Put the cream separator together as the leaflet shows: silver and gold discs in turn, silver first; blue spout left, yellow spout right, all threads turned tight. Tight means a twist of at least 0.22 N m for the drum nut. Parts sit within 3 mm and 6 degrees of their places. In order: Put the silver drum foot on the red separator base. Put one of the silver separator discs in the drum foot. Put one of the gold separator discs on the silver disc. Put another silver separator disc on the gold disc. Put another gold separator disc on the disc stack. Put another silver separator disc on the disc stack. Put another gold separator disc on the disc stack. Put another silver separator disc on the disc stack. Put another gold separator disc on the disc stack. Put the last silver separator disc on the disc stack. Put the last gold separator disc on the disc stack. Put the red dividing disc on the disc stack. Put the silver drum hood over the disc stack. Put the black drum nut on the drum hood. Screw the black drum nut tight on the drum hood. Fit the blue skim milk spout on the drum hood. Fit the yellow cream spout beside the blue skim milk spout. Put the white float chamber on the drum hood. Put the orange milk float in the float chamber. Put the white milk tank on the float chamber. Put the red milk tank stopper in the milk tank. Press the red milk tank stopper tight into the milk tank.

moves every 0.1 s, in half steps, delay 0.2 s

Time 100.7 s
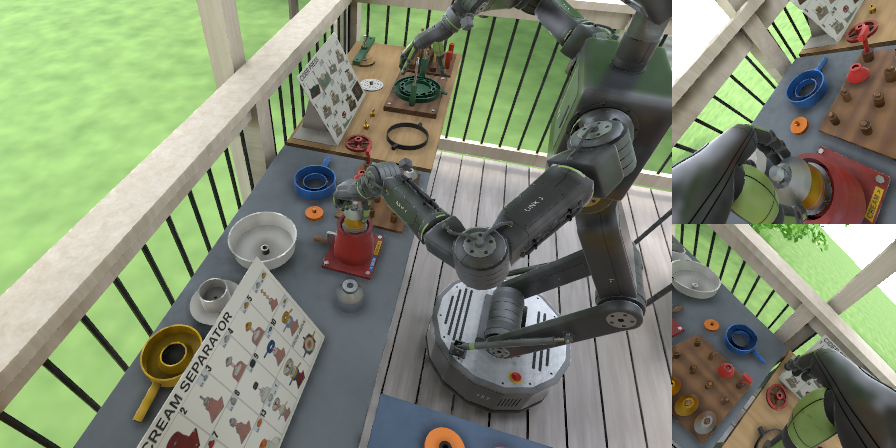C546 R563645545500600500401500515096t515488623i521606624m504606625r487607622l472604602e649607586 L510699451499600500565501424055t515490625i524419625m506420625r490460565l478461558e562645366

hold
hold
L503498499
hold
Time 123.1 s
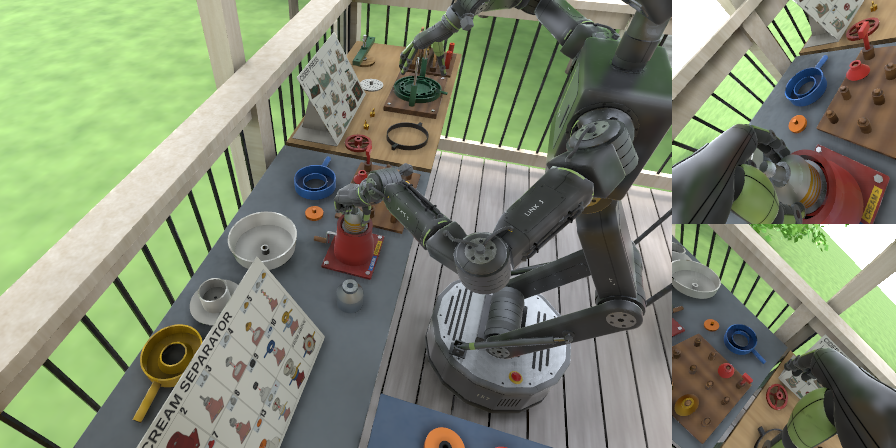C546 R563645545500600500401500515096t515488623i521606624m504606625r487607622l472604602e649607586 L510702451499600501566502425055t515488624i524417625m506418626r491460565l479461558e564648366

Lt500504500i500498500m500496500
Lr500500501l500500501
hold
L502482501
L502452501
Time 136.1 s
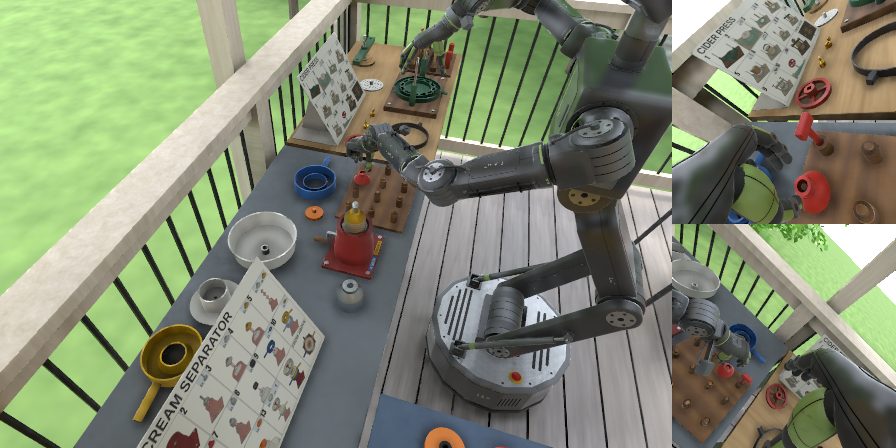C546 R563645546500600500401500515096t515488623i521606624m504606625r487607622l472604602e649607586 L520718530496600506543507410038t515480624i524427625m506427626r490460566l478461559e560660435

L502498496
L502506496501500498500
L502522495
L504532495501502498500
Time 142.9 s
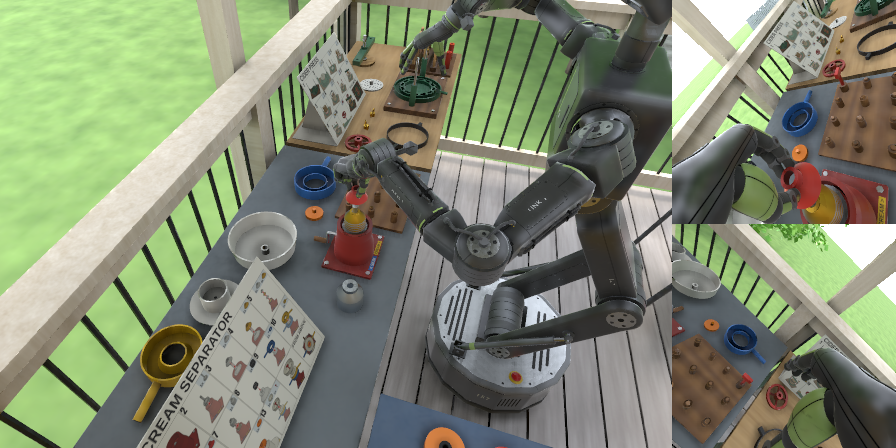C546 R563645545500600500401500515096t515488623i521606624m504606625r487607622l472604602e649607586 L510680453497600506544507410019t515472624i524436625m506439625r490459561l479460555e562642366

L502508496
L503514499
L503520499
L504514502
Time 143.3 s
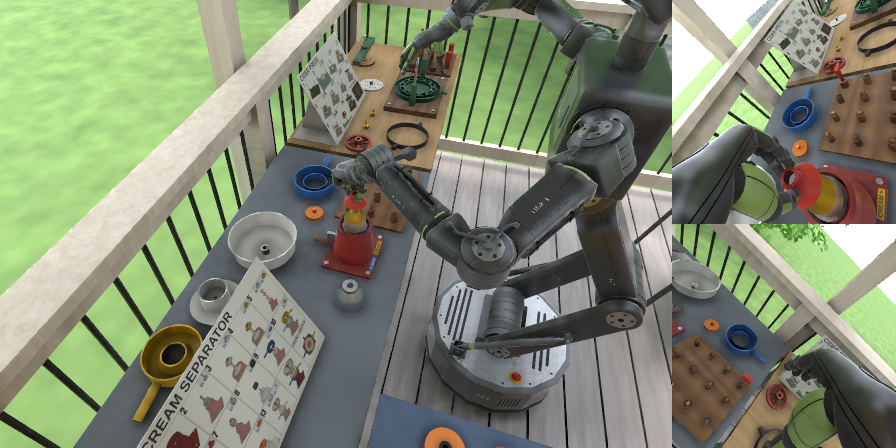C546 R563645545500600500401500515096t515488623i521606624m504606625r487607622l472604602e649607586 L509682451497600506544507410019t515472624i524436625m506439625r490459561l479460555e563642364

hold
L502498501
hold
hold
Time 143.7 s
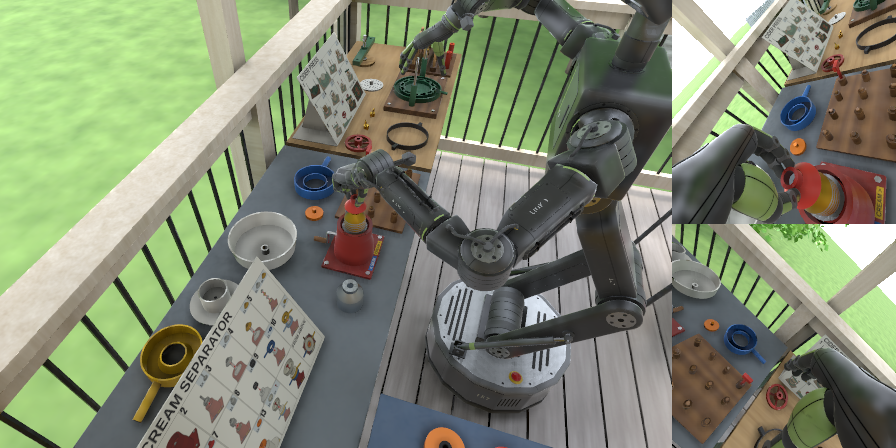C546 R563645545500600500401500515096t515488623i521606624m504606625r487607622l472604602e649607586 L510685451497600506544507410019t515472624i524436625m506439625r490459561l479460555e563643364

L501500498
L500504500
L502508501
L503512499
L503514499
L503516499
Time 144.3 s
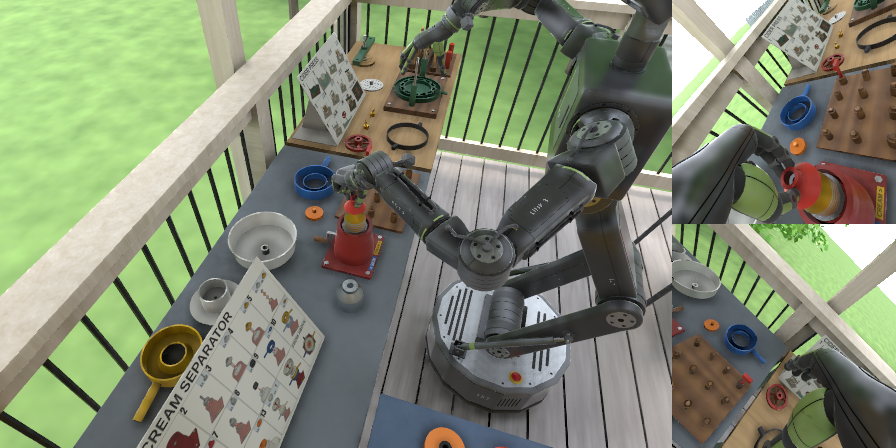C546 R563645545500600500401500515096t515488623i521606624m504606625r487607622l472604602e649607586 L509686451497600506544507410019t515472624i524436625m506439625r490459561l479460555e563644365

L502518501
L502522501e499502502
L503518499
L501512498
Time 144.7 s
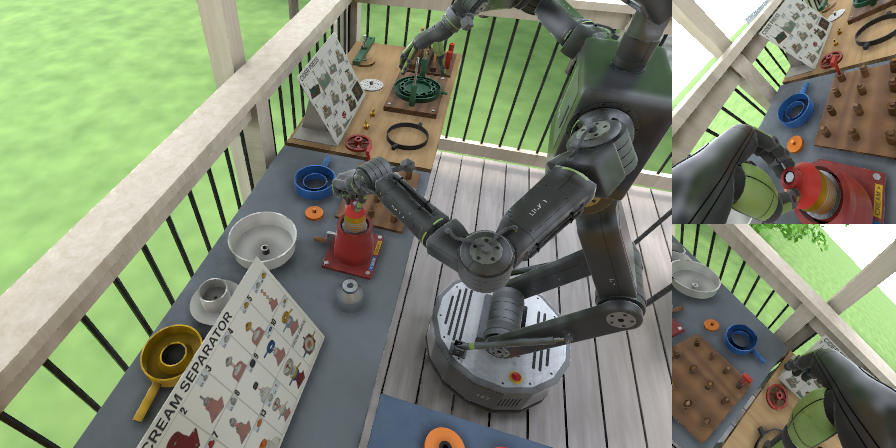C546 R563645545500600500401500515096t515488623i521606624m504606625r487607622l472604602e649607586 L509690451497600506544507410019t515472624i524436625m506439625r490459561l479460555e564645365

L501506498
hold
hold
hold
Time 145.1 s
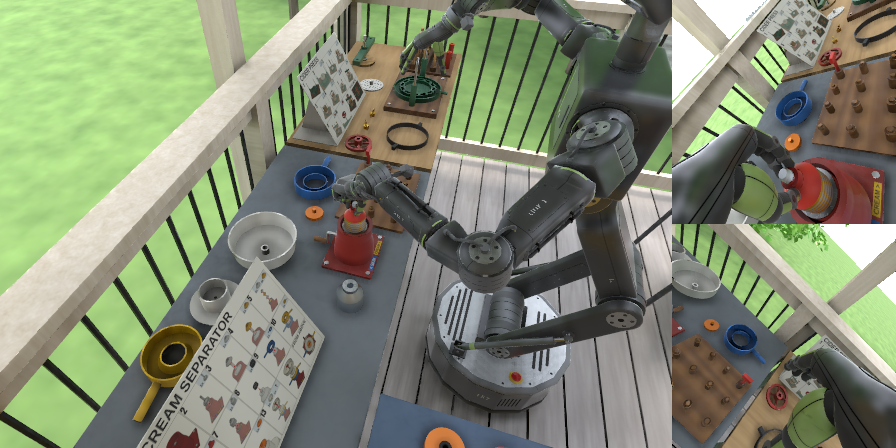C546 R563645545500600500401500515096t515488623i521606624m504606625r487607622l472604602e649607586 L509694451497600506544507410019t515472624i524436625m506439625r490459561l479460555e564645365

Lt500498500i500501500m500502500
Lt500501500i500501500m500500501
Lt500502500i500498500m500498500
Lt500504500i500495500m500495500
Lt500507500i500492500m500489499r500500501l500500501
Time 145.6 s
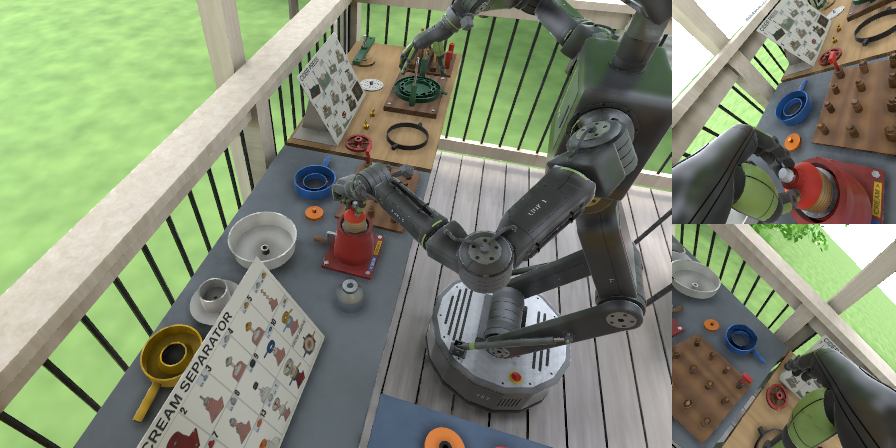C546 R563645545500600500401500515096t515488623i521606624m504606625r487607622l472604602e649607586 L509694451497600506544507410020t515473625i524435626m506439626r490459561l479460555e564645365

Lt500504500i500495500m500491500r500500502l500500502
Lr500501503
Lr500501503l500500502
L502480501r500500502
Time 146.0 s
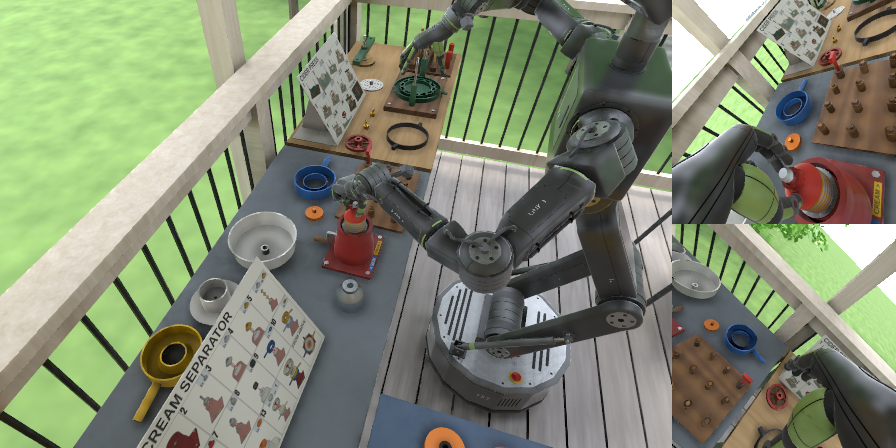C546 R563645545500600500401500515096t515488623i521606624m504606625r487607622l472604602e649607586 L509694451497600506544507410034t515478625i524429625m506429625r490459563l478460557e564645365

L502448501r500500502
L502434495499494502500t500510500i500490500m500490500l500501501
L501440483500486500500
L499466462500474500500
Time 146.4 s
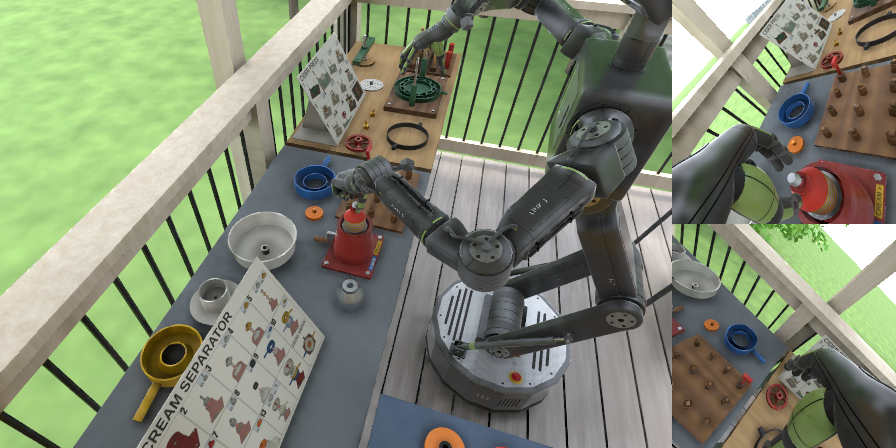C546 R563645545500600500401500515096t515488623i521606624m504606625r487607622l472604602e649607586 L509687451497600506544507411035t515478625i524428625m506428626r490460565l478460558e564644365

L496494439500462500500l501500501
L496520426500450500500
L496536421500442500500
L498546427502438501500
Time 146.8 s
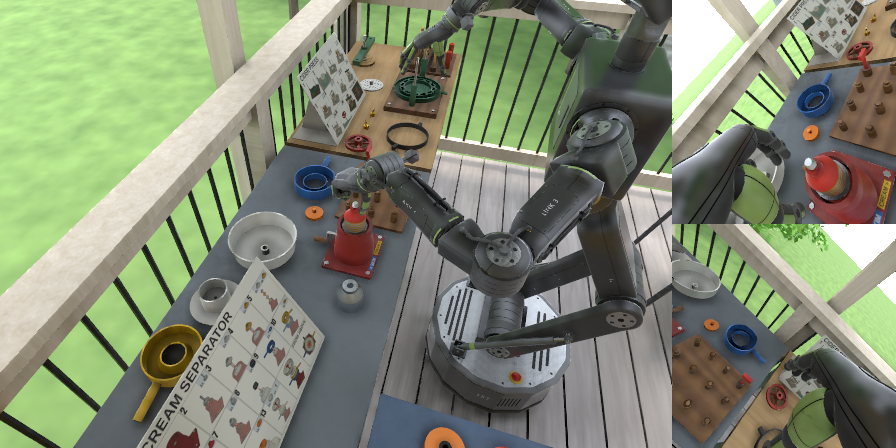C546 R563645545500600500401500515096t515488623i521606624m504606625r487607622l472604602e649607586 L508682441495600505564507423054t515488625i524419625m506419626r490460566l479461559e567639358

L497548433502436501500
L495552437499434502500
L497556437499434502500
L496562439500436500500
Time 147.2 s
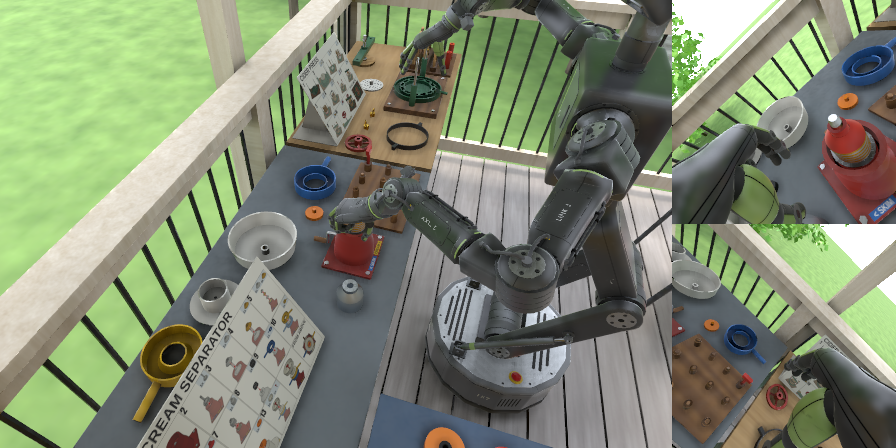C546 R563644545500600500401500515096t515488623i521606624m504606625r487607622l472604602e649607586 L507693425493600503591508460054t515488625i524419625m506419626r490460566l479461560e575638351

L496570439500438500500
L498570446499446502500
L500560465499462502500e495528515
L501540483498478499500
